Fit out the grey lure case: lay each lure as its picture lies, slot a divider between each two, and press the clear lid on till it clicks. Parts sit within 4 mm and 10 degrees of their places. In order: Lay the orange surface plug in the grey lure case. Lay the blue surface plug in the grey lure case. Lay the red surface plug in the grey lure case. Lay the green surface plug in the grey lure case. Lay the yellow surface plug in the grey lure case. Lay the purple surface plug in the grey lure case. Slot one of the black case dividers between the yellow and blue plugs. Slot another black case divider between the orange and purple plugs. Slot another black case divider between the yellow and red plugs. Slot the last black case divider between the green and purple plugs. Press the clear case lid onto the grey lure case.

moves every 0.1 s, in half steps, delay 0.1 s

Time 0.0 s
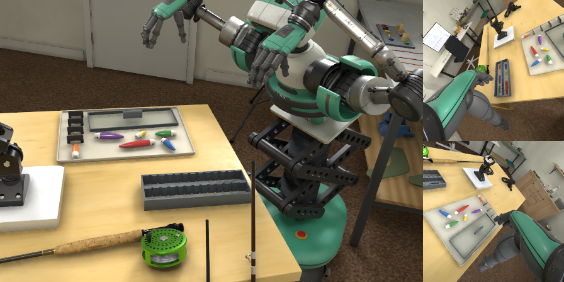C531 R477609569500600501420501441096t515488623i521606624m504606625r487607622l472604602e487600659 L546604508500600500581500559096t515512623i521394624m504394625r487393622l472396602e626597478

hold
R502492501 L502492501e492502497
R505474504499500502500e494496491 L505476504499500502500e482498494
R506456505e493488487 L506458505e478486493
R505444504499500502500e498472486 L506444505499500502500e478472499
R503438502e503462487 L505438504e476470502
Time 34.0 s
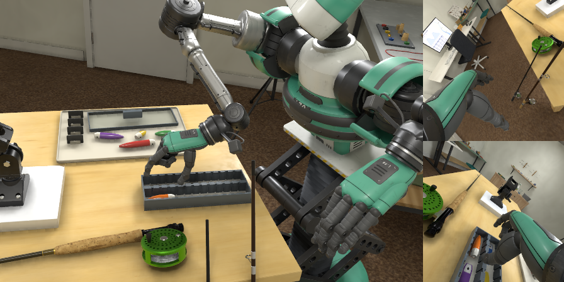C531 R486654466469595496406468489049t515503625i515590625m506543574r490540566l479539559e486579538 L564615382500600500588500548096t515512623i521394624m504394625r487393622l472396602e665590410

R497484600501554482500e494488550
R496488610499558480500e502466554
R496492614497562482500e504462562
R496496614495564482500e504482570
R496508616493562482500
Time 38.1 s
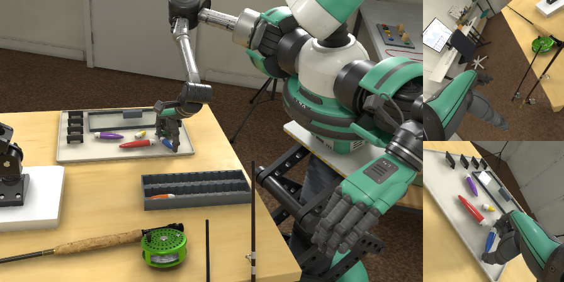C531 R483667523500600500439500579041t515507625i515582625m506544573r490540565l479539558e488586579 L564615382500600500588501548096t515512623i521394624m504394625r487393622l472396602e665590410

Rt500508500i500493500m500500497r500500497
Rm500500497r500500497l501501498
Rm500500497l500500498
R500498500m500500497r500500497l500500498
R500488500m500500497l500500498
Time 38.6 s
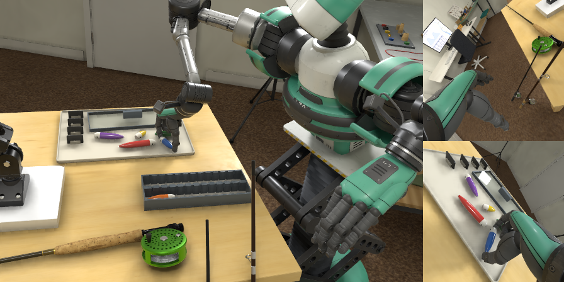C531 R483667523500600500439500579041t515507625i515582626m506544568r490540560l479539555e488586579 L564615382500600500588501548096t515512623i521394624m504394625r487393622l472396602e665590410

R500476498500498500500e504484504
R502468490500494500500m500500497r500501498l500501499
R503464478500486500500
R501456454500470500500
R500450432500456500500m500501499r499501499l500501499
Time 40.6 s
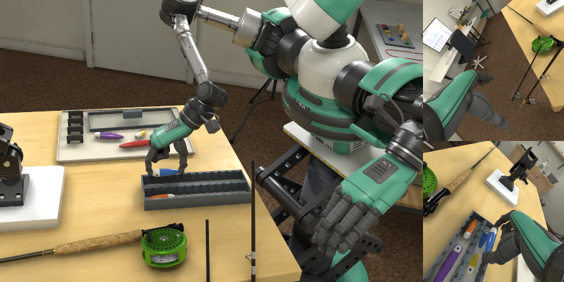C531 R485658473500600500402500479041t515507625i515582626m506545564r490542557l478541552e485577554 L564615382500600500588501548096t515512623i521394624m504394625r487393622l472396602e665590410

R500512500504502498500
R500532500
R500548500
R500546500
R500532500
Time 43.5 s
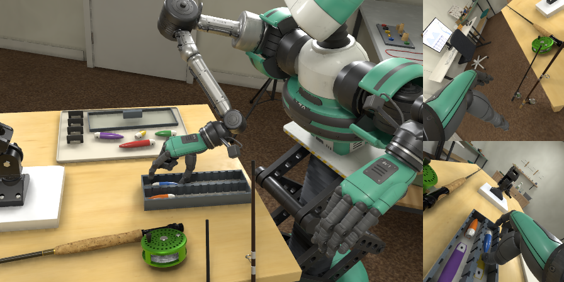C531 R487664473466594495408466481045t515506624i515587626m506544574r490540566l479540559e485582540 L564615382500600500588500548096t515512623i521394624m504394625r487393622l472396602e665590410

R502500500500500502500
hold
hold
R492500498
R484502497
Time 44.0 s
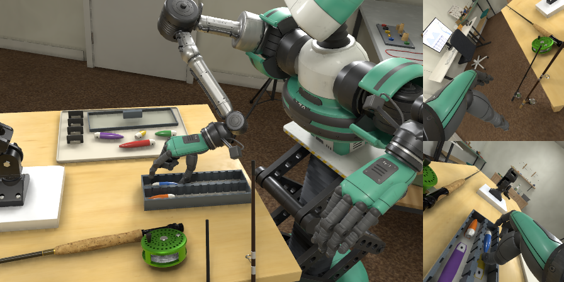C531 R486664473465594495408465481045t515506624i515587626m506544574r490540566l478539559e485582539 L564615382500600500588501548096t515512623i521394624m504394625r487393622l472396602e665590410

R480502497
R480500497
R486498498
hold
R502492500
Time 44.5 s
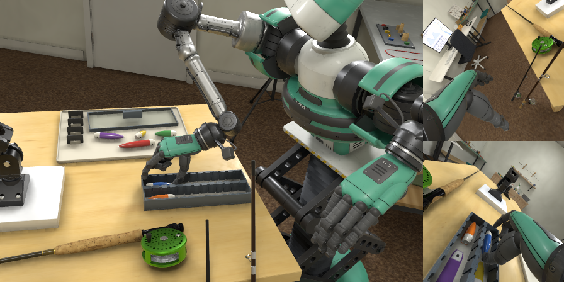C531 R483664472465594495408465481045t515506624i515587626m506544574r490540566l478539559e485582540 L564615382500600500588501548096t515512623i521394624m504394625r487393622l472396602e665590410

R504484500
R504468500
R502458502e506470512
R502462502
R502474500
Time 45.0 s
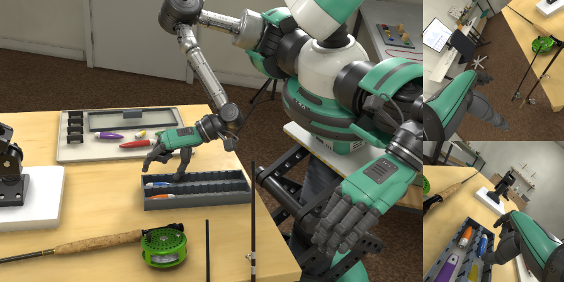C531 R483657472465594495408465481045t515506624i515587626m506544574r490540566l478539559e485578542 L564615382500600500588501548096t515512623i521394624m504394625r487393622l472396602e665590410

R500488500
hold
hold
hold
Rt500490500i506494500m500495502r500498492l501499495
Rt500486499i507482500m500499507
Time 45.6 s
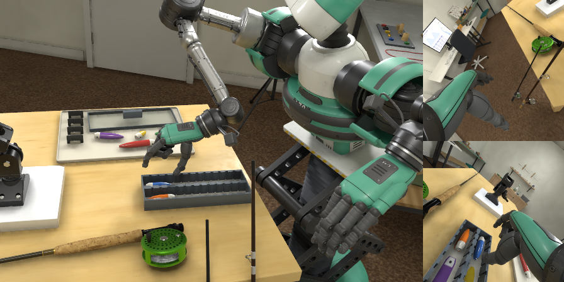C531 R483655472465594495408465481045t515506624i515587626m506544574r490540566l478539559e486576543 L564615382500600500588500548096t515512623i521394624m504394625r487393622l472396602e665590410

Ri507484500m499504511r500498494l501499496
Ri503480497m499505512
Ri500481495m499506511
Rt500499500i499481494m500508511
Ri498482492m500509511
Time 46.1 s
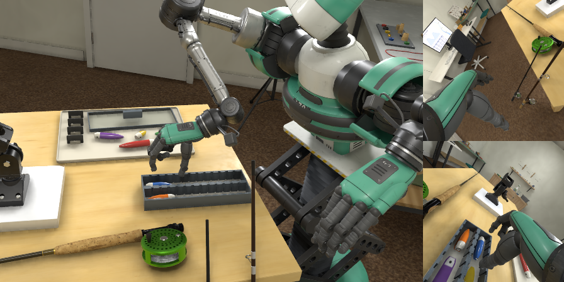C531 R483655472465594495408465481047t515492624i522562623m505546588r490538559l479538554e486576543 L564615382500600500588501548096t515512623i521394624m504394625r487393622l472396602e665590410

Ri498483491m500510510
Ri498484490m500511510
Ri498487490m500512509
Ri499492492m500513508
Ri499496493m500514507
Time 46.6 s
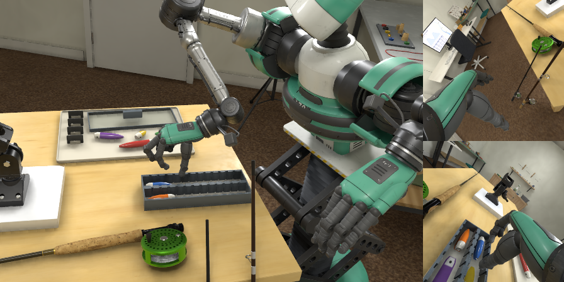C531 R483655472465594495408465481042t515491624i519534608m505563606r490538559l479538554e486576543 L564615382500600500588501548096t515512623i521394624m504394625r487393622l472396602e665590410

R500498502i500498494m499515506
R496496512500498498500i500498494m499516505
R489492530500494494500i500498494m500517504
R476488557502490488500i500499494m500513503
R465486581505488482500i500499494m500510503
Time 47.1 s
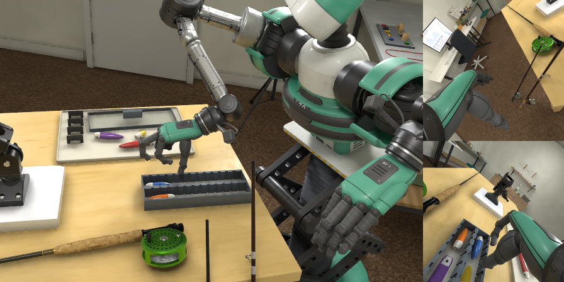C531 R482654476468595494408468478052t515491624i519530598m504588615r490538559l479538554e486574554 L564615381499600500588500548096t515512623i521394624m504394625r487393622l472396602e665590410

R459486597505486478500i500499494m500507503e529508669
R459490605505484478500i500500494m500506503e546550692
R457498607505482478500i500500494m500506503e566580686
R457508607507482478500i500500495m500506502e583588657
R459518601507484480500i500501494m500506502e586580619
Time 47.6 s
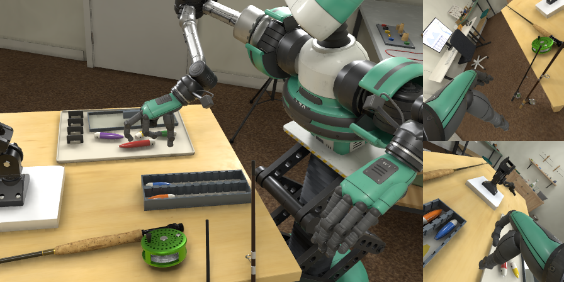C531 R471653501487599496408487464058t515491624i519529588m504599620r490538559l479538554e498586598 L564615382499600500588501548096t515512623i521394624m504394625r487393622l472396602e665590410

R463522591507486482500i500501495m500506502e577560585
R472518569506490488500i500501495m500506502e554536552
R481512543504492492500i500501495m500506501
R491506520i500502495m500506501
Ri500502495m500507501
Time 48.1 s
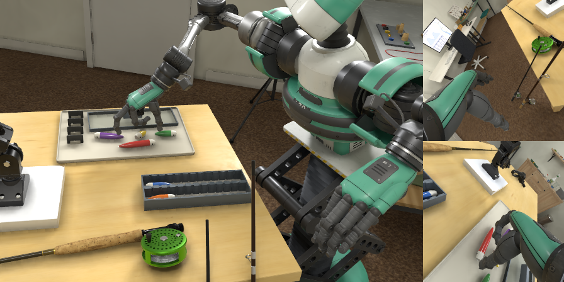C531 R464657518500600500411500454064t515491624i519531580m504609623r490538559l479538554e510596611 L564615382500600500588501548096t515512623i521394624m504394625r487393622l472396602e665590410

Ri500502495m500506500
R500500500i500502495m500507500
Ri501502495
Ri501503496m500504500
Ri501503496
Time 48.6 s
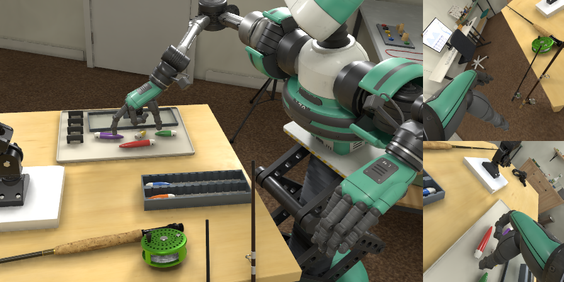C531 R464657519500600500411500454070t515491624i519534572m504619623r490538559l479538554e510595611 L564615382500600500588501548096t515512623i521394624m504394625r487393622l472396602e665590410

Ri500503496
Ri500503496
Ri500503496
Ri501504497
Ri501503497
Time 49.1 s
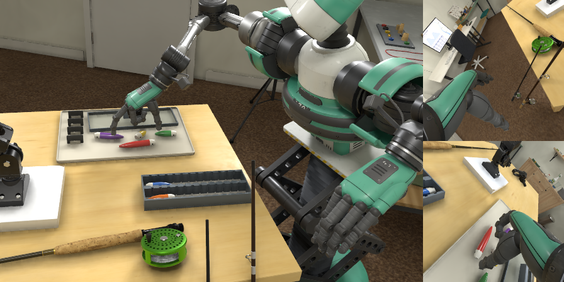C531 R464657519500600500411500454074t515491624i520539565m504620623r490538559l479538554e510595611 L564615382500600500588501548096t515512623i521394624m504394625r487393622l472396602e665590410

hold
R500500500t500501501
R500510500
R502522498t501500500
R502538498
R502546500t500499500
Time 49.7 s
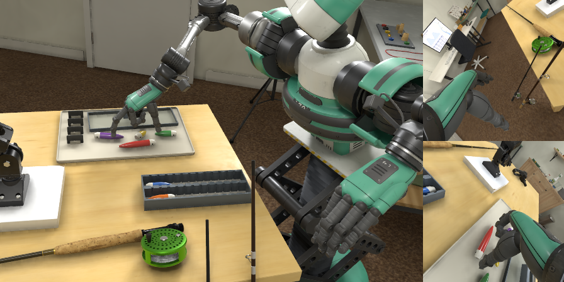C531 R464660518500600500411500454074t515492624i521542563m504620623r490538559l479538554e509596611 L564615382500600500588501548096t515512623i521394624m504394625r487393622l472396602e665590410

R502540500
R502528500
R500514500
hold
hold
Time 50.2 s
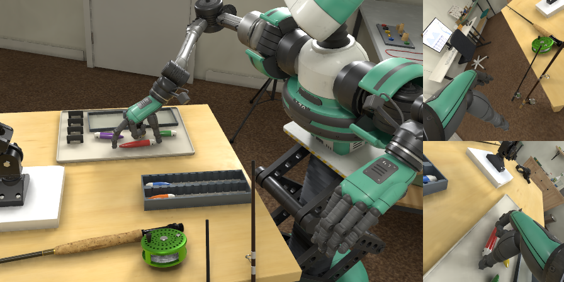C531 R464668518500600500411500454075t515491624i521542563m504620623r490538559l479538554e508596610 L564615382500600500588501548096t515512623i521394624m504394625r487393622l472396602e665590410

hold
Rt498500499m500493502
Rt498501500
Rt499503500m500493502
Rt500506501m500493502
hold
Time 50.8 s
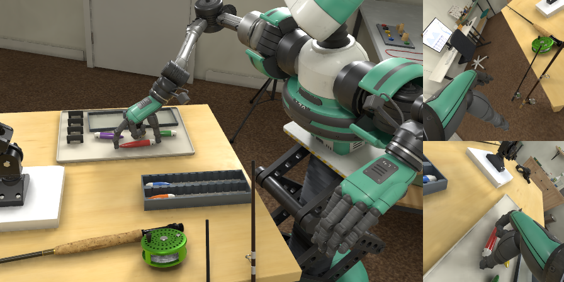C531 R464668518500600500411500454069t513493624i521542563m504613625r490538559l479538554e508596610 L564615382500600500588501548096t515512623i521394624m504394625r487393622l472396602e665590410

Rt501506500m500495501
Rt500506500m499494501
Rt499507500m499493501
Rt499511501
Rt499516501
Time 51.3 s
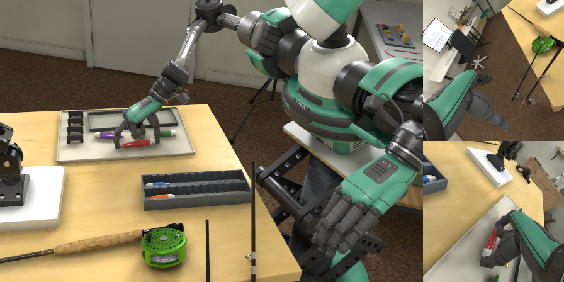C531 R464668518500600500411500454065t514497624i521542563m503611625r490538559l479538554e508596610 L564615382500600500588501548096t515512623i521394624m504394625r487393622l472396602e665590410

Rt499516501
Rm501492502
R500496500
R500486500
R502472500500502500500
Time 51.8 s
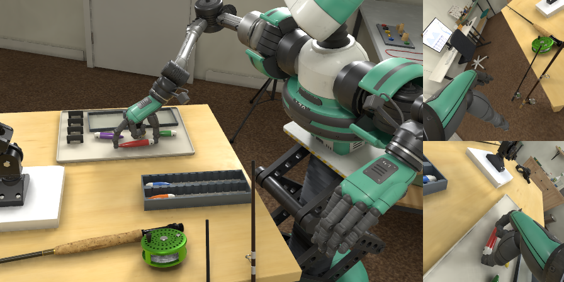C531 R464667518500600500411500454062t513501624i521542563m503615625r490538559l479538554e508596610 L564615382500600500588500548096t515512623i521394624m504394625r487393622l472396602e665590410

R508456494500516500500
R519444485500532500500
R527440477500550500500
R533444473500562498500
R535456471500566498500
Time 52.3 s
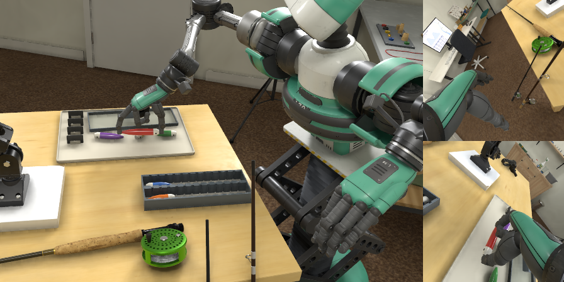C531 R469654515500600499401500485062t513501624i521542563m503615625r490538559l479538554e502591603 L564615382500600500588501548096t515512623i521394624m504394625r487393622l472396602e665590410

R537472469500566500500
R537486469500568500500
R535494471500568498500
R535498471502568498500
R537500471502568498500e465468393
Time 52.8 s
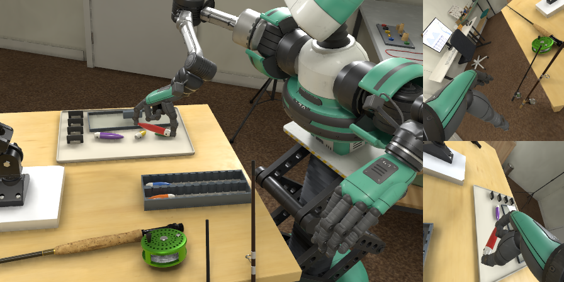C531 R478650508500600499410500543062t513501624i521542563m503615625r490538559l479538554e488585579 L564615382500600500588500548096t515512623i521394624m504394625r487393622l472396602e665590410

R537502469500568498500e479448393
R535498471500568500500e491442402
R535500471500566498500e501446408 Le500502500
R535498471500566498500e509450418
R535498473500568500500e506474430
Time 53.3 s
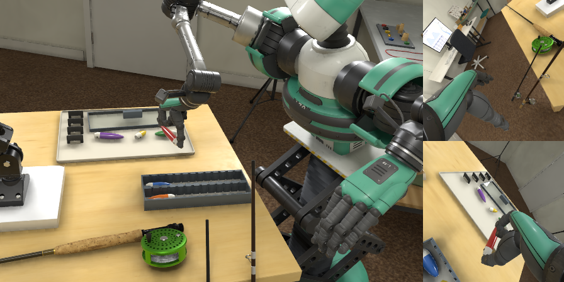C531 R488650501500600500450500587062t513501624i521542563m503615625r490538559l479538554e487571555 L564615382500600500588500548096t515512623i521394624m504394625r487393622l472396602e665590410

R535500473500568500500e502496446
R535500473498566498500
R535502473498566498500
R535500473500566498500
R535500473500568498500
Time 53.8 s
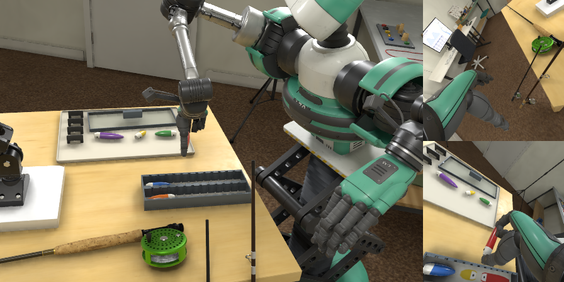C531 R497650494500600500508500600062t513501624i521542563m503615625r490538559l479538554e487573544 L564615382500600500588500548096t515512623i521394624m504394625r487393622l472396602e665590410

R535498471498568500500
R533500473498566500500e500502492
R533502473498566498500
R535506473498566498500
R535512473498568500500e492524512
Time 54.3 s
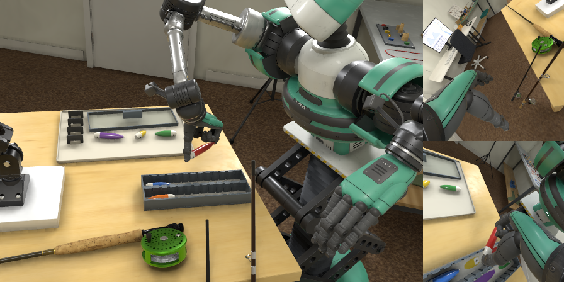C531 R505650487500600500558500581062t513501624i521542563m503615625r490538559l479538554e487574542 L564615382500600500588500548096t515512623i521394624m504394625r487393622l472396602e665590410

R533518473500566500500
R531526475498564498500
R529530477498558498500
R522526485498542500500
R514516490498528500500
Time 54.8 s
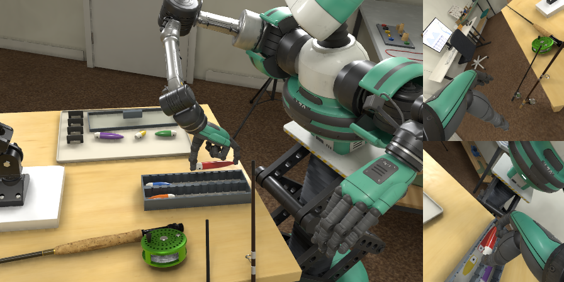C531 R514656481500600501592499538062t513501624i521542563m503615625r490538559l479538554e485580544 L564615382500600500588500548096t515512623i521394624m504394625r487393622l472396602e665590410

R506508496
hold
R500500500
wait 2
R500504500
R500514500500498500500
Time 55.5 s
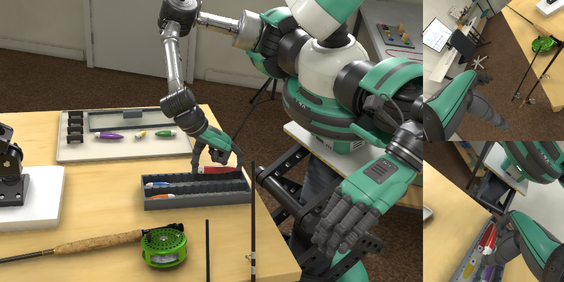C531 R515658480500600500595500530062t513501624i521542563m503615625r490538559l479538554e484581546 L564615382500600500588501548096t515512623i521394624m504394625r487393622l472396602e665590410

R500532502
R500546502500498500500
R500544500
R500530500
R500514500
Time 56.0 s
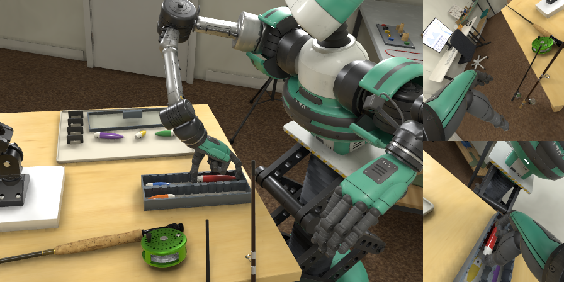C531 R515667480500600500595500532062t513501624i521542563m503615625r490538559l479538554e484585544 L564615382500600500588500548096t515512623i521394624m504394625r487393622l472396602e665590410

hold
R500500500
hold
Rt503494500m500504499
Rt505495500m500506498
Rt506496501m500507498
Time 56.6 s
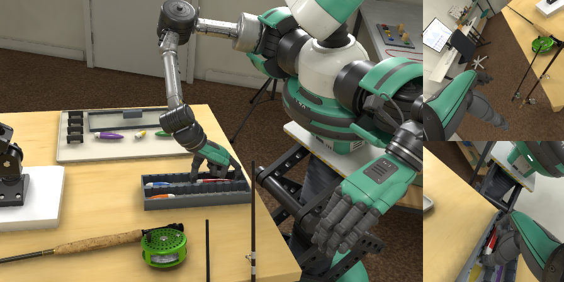C531 R515668480500600500595500532067t516497624i521542563m503617624r490538559l479538554e484586543 L564615382500600500588500548096t515512623i521394624m504394625r487393622l472396602e665590410

Rt502495500
Rt499498500m501500500
Rt497500499
Rt497502500
Rt498502500
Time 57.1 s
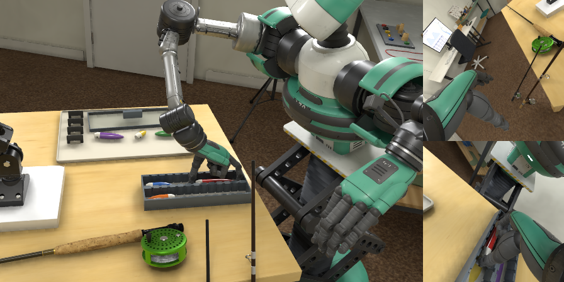C531 R515668480500600500595500532071t516495624i521542563m504620623r490538559l479538554e484586543 L564615382500600500588501548096t515512623i521394624m504394625r487393622l472396602e665590410

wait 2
R500498500502500496500
R498496500502500492500
R496492500504500486500
R494490498507500480500
R494490498509500476500
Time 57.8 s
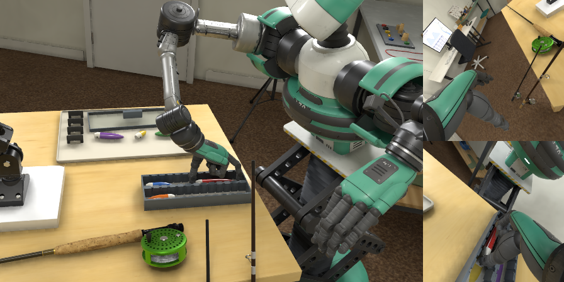C531 R514667480507600503595492531070t515496625i521542563m504620623r490538559l479538554e484588543 L564615382500600500588501548096t515512623i521394624m504394625r487393622l472396602e665590410

R494490498507500476500
R494492500505500482500
R496496500502500488500
R498498500
hold
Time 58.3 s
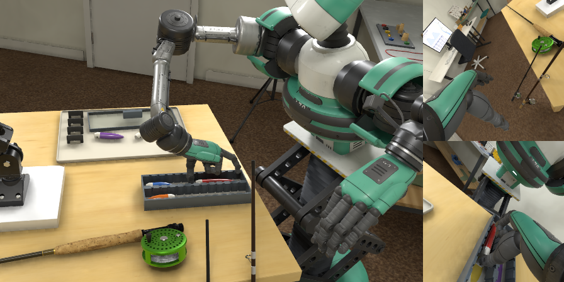C531 R514665480523597507592476531070t515496625i521542563m504620623r490538559l479538554e484592541 L564615382500600500588501548096t515512623i521394624m504394625r487393622l472396602e665590410

hold
hold
R508498502
R514496504
R518498505e500490500
R518498505
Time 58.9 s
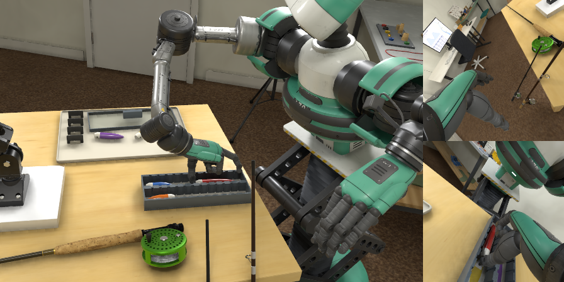C531 R515664480523597507592476531070t515496625i521542563m504620623r490538559l479538554e484591541 L564615382500600500588500548096t515512623i521394624m504394625r487393622l472396602e665590410

R514500502
R508498500
R500492500
R496484500
R496470500
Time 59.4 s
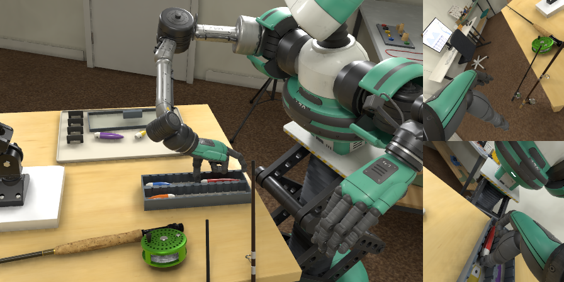C531 R518663481523597507592476531070t515496625i521542563m504620623r490538559l479538554e484590542 L564615382500600500588501548096t515512623i521394624m504394625r487393622l472396602e665590410

R498460500502500500500
R500462500
R502472500
R500486500
hold
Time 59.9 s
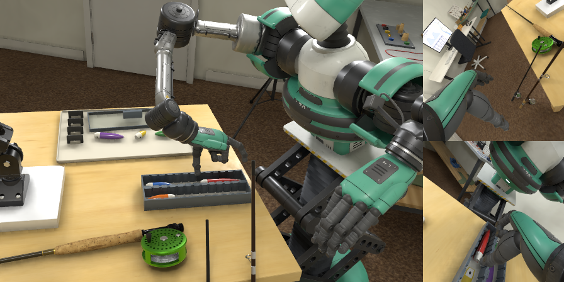C531 R517655481523597508592476531070t515496625i521542563m504620623r490538559l479538554e484587543 L564615382500600500588501548096t515512623i521394624m504394625r487393622l472396602e665590410

hold
hold
R496498510t500507500i500497528m500448494r500502507l500501503
R487494524498502502500i499519555m502424461
R475488545498502506500i495546558m502434452l500500503
